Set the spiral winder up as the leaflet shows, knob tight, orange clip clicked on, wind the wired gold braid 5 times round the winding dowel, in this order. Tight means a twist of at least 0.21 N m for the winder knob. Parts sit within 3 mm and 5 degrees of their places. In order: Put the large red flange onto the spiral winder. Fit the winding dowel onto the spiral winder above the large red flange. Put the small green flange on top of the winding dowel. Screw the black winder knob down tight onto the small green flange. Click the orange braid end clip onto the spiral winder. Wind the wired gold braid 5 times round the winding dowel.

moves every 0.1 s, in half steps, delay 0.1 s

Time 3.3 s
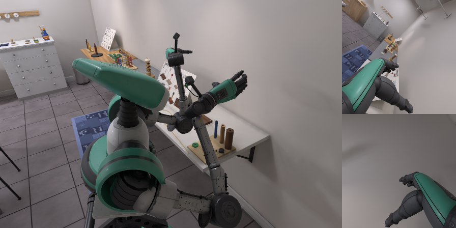C531 R553585458530507595587456476096t515488623i521606624m504606625r487607622l472604602e534653360 L511580550559515580581496441096t515512623i521394624m504394625r487393622l472396602e509658493

hold
B500501500
B499505500
B497511499
B496517498
B494522498
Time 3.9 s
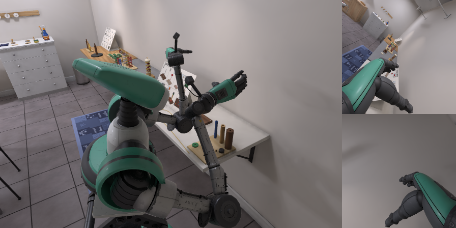C531 R552585460531507595587457475096t515488623i521606624m504606625r487607622l472604602e532653364 L511580552559515580581497441096t515512623i521394624m504394625r487393622l472396602e507658496

B493527498
B492532497
L498500501 B491536496
R499500503 B490540496
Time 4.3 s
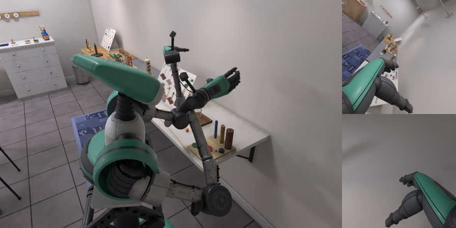C531 R548585470531507595586456475096t515488623i521606624m504606625r487607622l472604602e526653375 L506580563559515579580496440096t515512623i521394624m504394625r487393622l472396602e503658508

B489544496
B489547496
B488550496
B487552496
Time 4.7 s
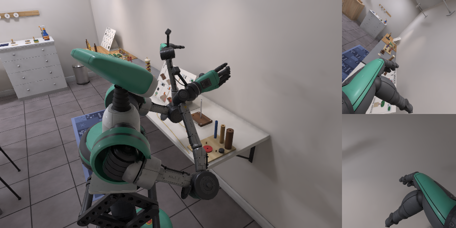C531 R541585487532507594586456474096t515488623i521606624m504606625r487607622l472604602e518653393 L501580580560515578580496440096t515512623i521394624m504394625r487393622l472396602e496658526

B487554495
B487555495
B486556495
B486556495
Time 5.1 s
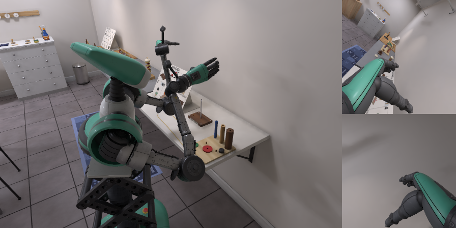C531 R533585508534507594586456473096t515488623i521606624m504606625r487607622l472604602e509653413 L494580601561515578579496438096t515512623i521394624m504394625r487393622l472396602e489658547

B486556495
B487554495
B487552496
B488550496
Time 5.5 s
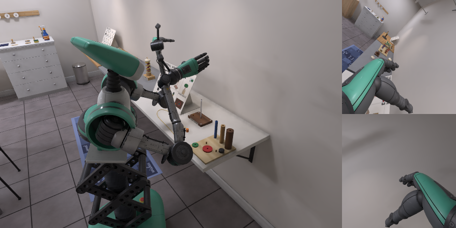C531 R525585529535507593585456471096t515488623i521606624m504606625r487607622l472604602e500653434 L487580623563515577578496437096t515512623i521394624m504394625r487393622l472396602e481658568

B488548496
B489545496
B490541496
B491537496
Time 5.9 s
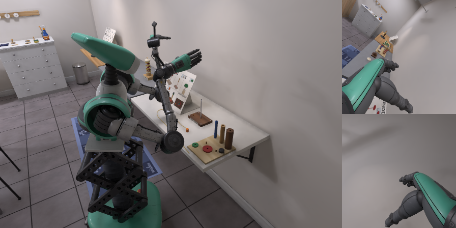C531 R518585547536507593585456470096t515488623i521606624m504606625r487607622l472604602e492653452 L482580641563515576577496436096t515512623i521394624m504394625r487393622l472396602e476658586

B492533497
B493528498
B494522498
B496517498
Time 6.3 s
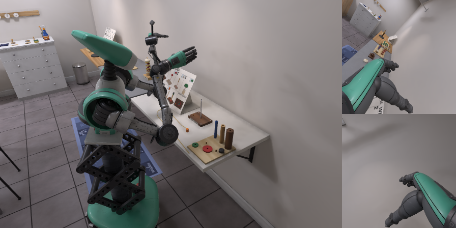C531 R514585559537507593585456470096t515488623i521606624m504606625r487607622l472604602e488653463 L479580653564515575577496436096t515512623i521394624m504394625r487393622l472396602e472658597

B497512499
B498507500
hold
hold
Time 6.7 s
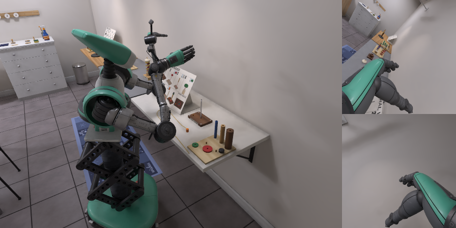C531 R513585563537507593585456470096t515488623i521606624m504606625r487607622l472604602e487653466 L477580657564515575576496436096t515512623i521394624m504394625r487393622l472396602e471658600

hold
hold
hold
hold
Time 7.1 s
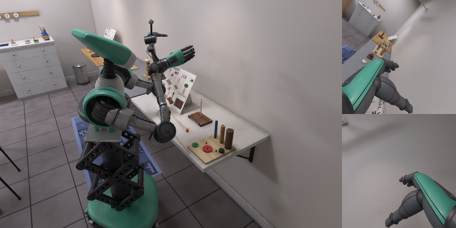C531 R513585562537507593585456470096t515488623i521606624m504606625r487607622l472604602e487653466 L478580657564515575576496436096t515512623i521394624m504394625r487393622l472396602e471658600

hold
hold
hold
Ri499500500m500493500r500499500
Ri497500500m500467494r500480501l501492504
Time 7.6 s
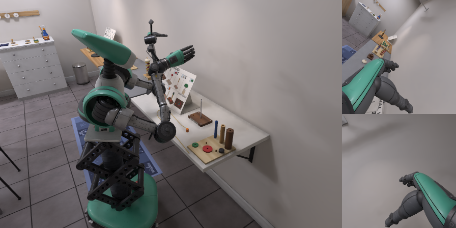C531 R513585562537507593585456470096t515488623i521606624m504605625r487607622l472604602e487653466 L477580657564515575576496436096t515512623i521394624m504394625r487393622l472396602e471658600

Ri495500500m501444473r501448487l503463506
Ri495500500m502448456r502437457l507439486
Rm501470460r502456447l506444457
Rr502484459l505472452
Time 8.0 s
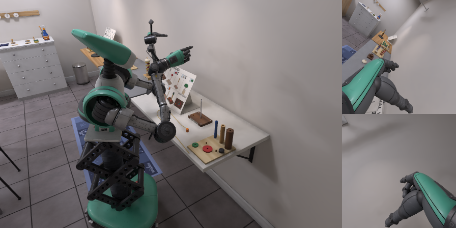C531 R513585562537507593585456470072t515488623i516605624m505545586r489541585l478543591e487653466 L477580657564515575576496436096t515512623i521394624m504394625r487393622l472396602e471658600

Rr501498486l501496471
Rm501500494r500500498l500501493
Rr500500498l500500498
Rr500501496l500500498 Li499500500m500507500r500502500
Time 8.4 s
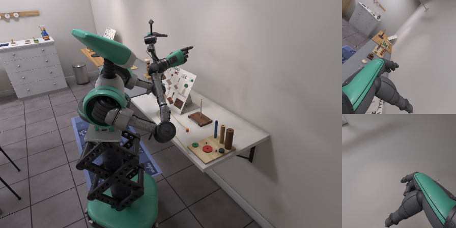C531 R513585562537507593585456470072t515488623i515605624m506544575r490540570l479539562e487653466 L477580657564515575576496436096t515512623i521394624m504394625r487393622l472396602e471658600

Rm500500499l500500498 Li497500500m500533494r500520501l501508504
Li495500500m501556473r501552487l503537506
Li495500500m502552456r502563457l507561486
Lm502529460r502544447l506556457
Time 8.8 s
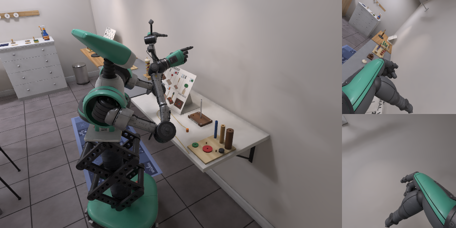C531 R513585562537507593585456470072t515488623i515605624m506544574r490540566l479539560e487653466 L477580657564515575576496436076t515512623i517395624m505448601r488444608l473433608e471658600

Lm501509477r502516459l505528452
Lm501503491r501502486l501504471
Lm500501494r500500498l500499493
R500502500t500502501i500492502 Lt500498501i500508502m500500496r500500497l500500497
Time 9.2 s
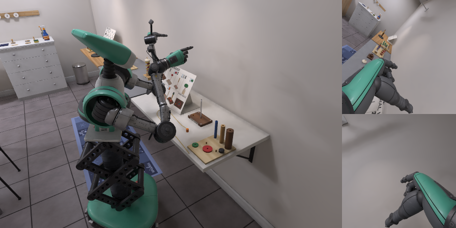C531 R513585562537507593585456470072t515488623i515605624m506544574r490540566l479539560e487653466 L477580657564515575576496436072t515512623i515395624m506457577r490461570l479461562e471658600

R507514495494500502500t500507502i500487502 L510498498503506505500t500493502i500513502r500499496l500500498
R514530488485498503500t500512501i500484501 L524496493508512509500t500488501i500516497
R522548482476496507500t500513501i500489500 L538492488512518514500t500487501i500511496e489512512
R528560478468496510500t500510500i500497500 L549490486514524517500t500490500i500504498e487512516
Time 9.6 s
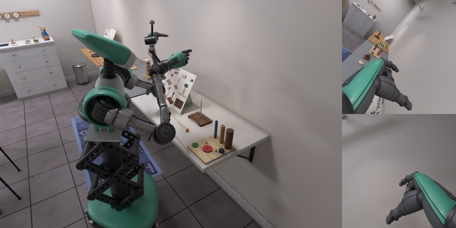C531 R515591560536517592586456475053t515498625i515589625m506544574r490540566l479539560e486653461 L482580656569515571571504430053t515502625i515412623m506457574r490460566l479461560e470659601

R532572473465496509500i500498500 L551492486516528520500i500501498
R533578467464496508500t500503498i500499500e489490435 L552494484518530522500t500499497
R533580463462496509500t500505501i500487500m500500499r500500499l500500499e488488433 L551494482519528521500
R532578458462496509500t500500499i500499500m500499500r500499500e487486439 L551494479518528519500t500497496
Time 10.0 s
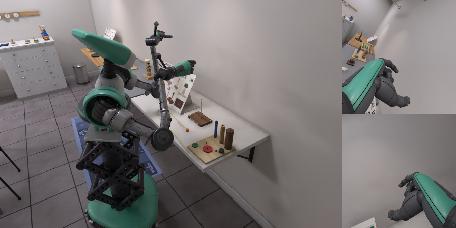C531 R522608553531542585590458488044t515505625i515585626m506544574r490540566l479539560e484652448 L494578652579518558554523419046t515496624i515413621m506456574r490460566l479461560e468661602

R531578457464496511500t500501500i500502500m500499500r500500501e483486441 L555498477516528520500t500494500i500505500m500500499l500500499
R529578453462496512500m500500501r500500501 L557500473518530522500t500501500i500499500m501500500l501500500
R528576449462496512500l500500501 L554502470519530521500t499500498i500499500m500500501
R527576445462496509500 L552506469518528519500m500500501
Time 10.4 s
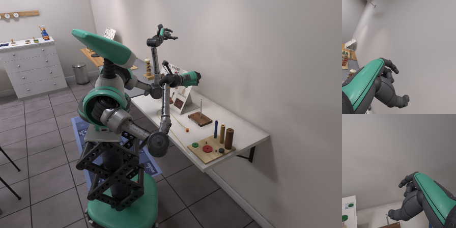C531 R528625543524566571593464502044t515506625i515587626m506543575r490540566l478539559e480649436 L506579645587524543532541414044t515494623i515414621m507457574r490460566l479461560e467663602

R527572440462496509500 L549508466516528520500
R526570436464496511500 L547510465516528520500t501500499
R527568433464496511500 L543514463516528520500t501500500
R525568431462496509500 L541516462518530522500e489508512
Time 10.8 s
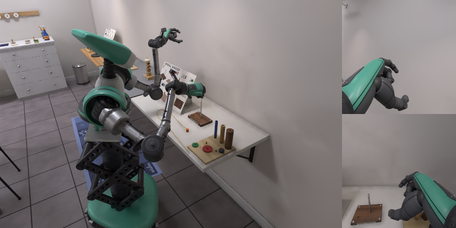C531 R533641529517583553595473513044t515506625i515587626m506544575r490540567l478539560e475646427 L516581637590533529508554416044t515493620i515413621m506457575r490460566l479461560e465664603

R523564428461496510500 L540520460518530522500
R523560424461496510500 L538522459516528520500
R523556421464496511500 L535524459516528520500
R524556418464496511500e486480476 L532524458518528519500
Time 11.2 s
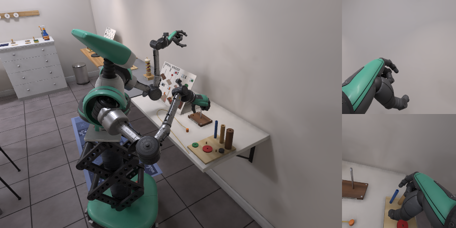C531 R537655512509595529596485522044t515506625i515587626m506544575r490540567l478539560e472643421 L524587628589543515482564425043t515493620i515413621m506457575r490460566l479461560e463666604

R522556419462496509500e488480479 L528528459518530519500
R521556422464496508500 L525530459516530520500
R516566438471498508500 L522532458518528522500e487502524
R511578453480498506500 L519534458518528522500e485500527
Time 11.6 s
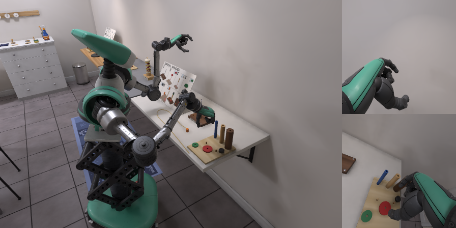C531 R541668495501600505596497527044t515506625i515587626m506544575r490540567l478539560e469640418 L529593618584555504458568440043t515493620i515413621m506457575r490460566l479461560e461667607

R506586474490498502500 L516536457518528522500
R503586486496500501500 L512536458516530520500
R499574496 L509538460516528520500
R500556500 L507538461516528520500
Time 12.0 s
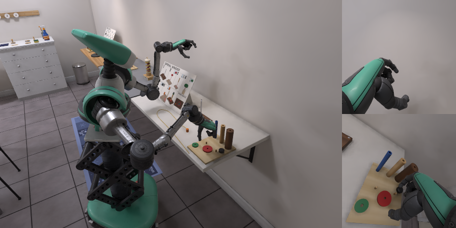C531 R542685491500600500596500527044t515506625i515587626m506544575r490540567l478539560e466645417 L531602609574567496438567460043t515493620i515413621m506457575r490460566l479461560e458668610

R498532501 L504540461518528522500
R498512501 L499542464518528522500
L494546463516530520500
L489548464516530520500
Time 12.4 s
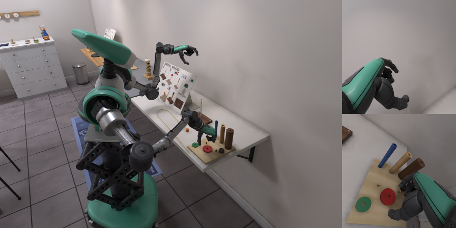C531 R542689491500600500596500527044t515506625i515587626m506544575r490540567l478539560e465646417 L531612601562578491422560483043t515493620i515413621m506457575r490460566l479461560e457668612

L487546467516528520500
L488544472518528522500
L487540475518528522500
L484540477518528522500
